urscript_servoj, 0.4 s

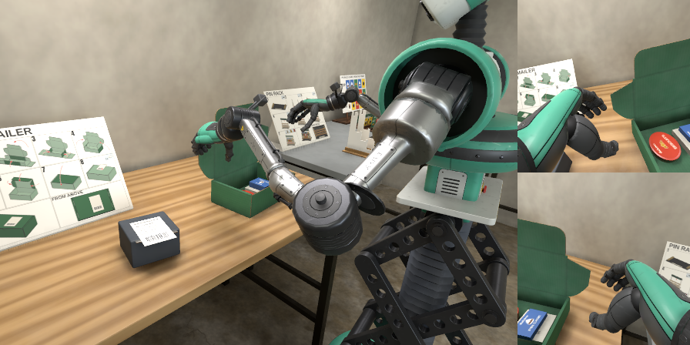R joints 12 37 -2 117 41 -58 35, 540 -228 1012, 32 45 -83, 95 -15 29, 57, tips 15 12 124, 21 84 126, 4 84 125, -13 83 122, -27 83 111. L joints 17 52 -14 116 46 -50 46, 537 216 1003, 27 -45 -85, -96 -10 -25, 57, tips 15 -11 125, 21 -84 125, 4 -83 126, -13 -84 122, -27 -84 109. Torso joints 308. Base. Camera -82 905 1308, 53 -77 -36, -81 -59 6
servoj([0.2056, 0.6485, -0.0364, 2.0493, 0.7124, -1.0068, 0.6103]) # right
rq_move(105) # right
set_thumb([0.015, 0.012, 0.124]) # right
set_index([0.021, 0.084, 0.126]) # right
set_middle([0.004, 0.084, 0.125]) # right
set_ring([-0.013, 0.083, 0.122]) # right
set_little([-0.027, 0.083, 0.111]) # right
servoj([0.2924, 0.9080, -0.2490, 2.0299, 0.8009, -0.8727, 0.7945]) # left
rq_move(103) # left
set_thumb([0.015, -0.011, 0.125]) # left
set_index([0.021, -0.084, 0.125]) # left
set_middle([0.004, -0.083, 0.126]) # left
set_ring([-0.013, -0.084, 0.122]) # left
set_little([-0.027, -0.084, 0.109]) # left
set_torso([0.308])
set_base([0.000, 0.000, 0.0000])

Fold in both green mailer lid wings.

servoj([0.4408, 0.5764, -0.0863, 1.7717, 0.9103, -1.1026, 0.6373]) # right
rq_move(109) # right
set_thumb([0.015, 0.012, 0.125]) # right
set_index([0.021, 0.082, 0.126]) # right
set_middle([0.004, 0.081, 0.125]) # right
set_ring([-0.013, 0.082, 0.122]) # right
set_little([-0.028, 0.085, 0.110]) # right
servoj([0.5318, 0.7818, -0.3032, 1.7252, 1.0552, -0.9546, 0.7323]) # left
rq_move(109) # left
set_thumb([0.015, -0.012, 0.125]) # left
set_index([0.021, -0.083, 0.125]) # left
set_middle([0.004, -0.082, 0.126]) # left
set_ring([-0.013, -0.082, 0.122]) # left
set_little([-0.027, -0.085, 0.109]) # left
set_base([0.000, 0.000, 0.0001])
